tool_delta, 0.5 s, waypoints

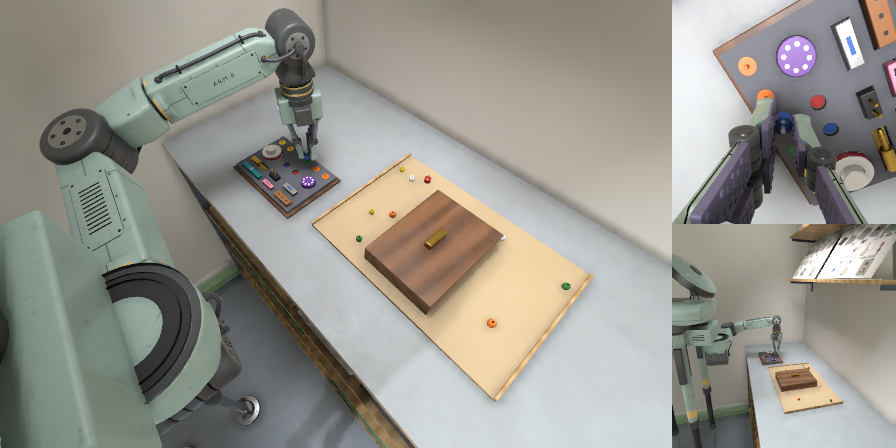R -85 508 572, 0 100 0, -97 0 -26, 12. Base. Camera 587, -3 81 58, 100 3 0

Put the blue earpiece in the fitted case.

R472550526499500505488 B500500500
